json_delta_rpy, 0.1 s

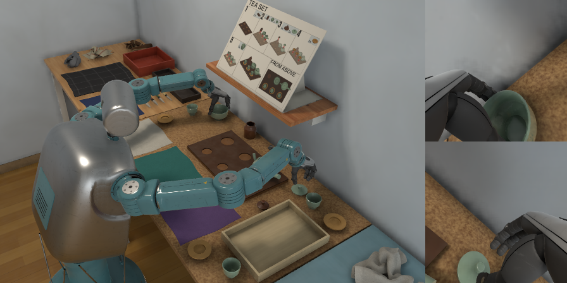R 788 -365 63, 0 0 -100, 100 -2 0, 41, tips 15 19 124, 21 75 125, 4 75 125. L 821 249 50, 0 1 -100, -100 -5 0, 96, tips 15 11 123, 21 -100 126, 4 -104 125. Base. Camera -155 -1162 1098, 45 67 -59, 84 -55 1

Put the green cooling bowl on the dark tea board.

{"right": {"grip": 0.43}, "left": {"thumb": {"thumb_x": 0.1, "thumb_y": 3.8, "thumb_z": -1.8}, "middle": {"middle_x": 0.0, "middle_y": 2.2, "middle_z": 0.1}}}
